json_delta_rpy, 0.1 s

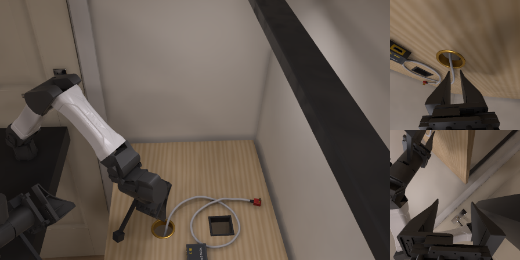R 236 22 130, 48 83 -27, -72 20 -66, 75. L 483 60 31, 49 28 -82, -76 59 -25, 22. Camera 512 -607 919, 7 76 -64, 100 -8 3

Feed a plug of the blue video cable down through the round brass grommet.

{"left": {"position": {"x": -9.0, "y": 4.9, "z": 16.2}, "rotation": {"roll": 0.5, "pitch": 0.4, "yaw": -3.4}, "grip": 0.39}}
